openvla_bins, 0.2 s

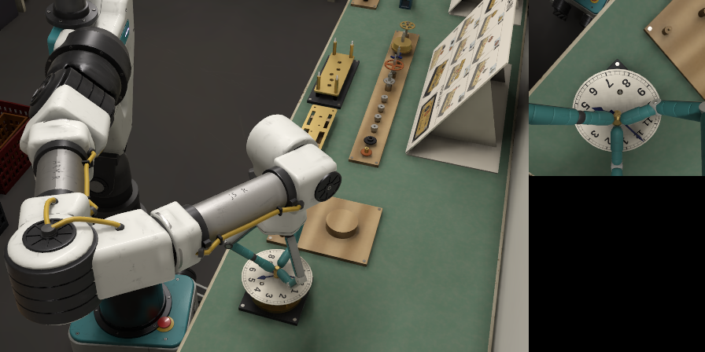R 22 173 1191, 0 73 68, 100 3 -3, 10, tips 0 -11 168, 10 6 167, -10 6 167. Camera 983, 0 -73 -68

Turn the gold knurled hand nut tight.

128 128 128 128 128 128 10 128 127 128 130 129 128 128 128 128
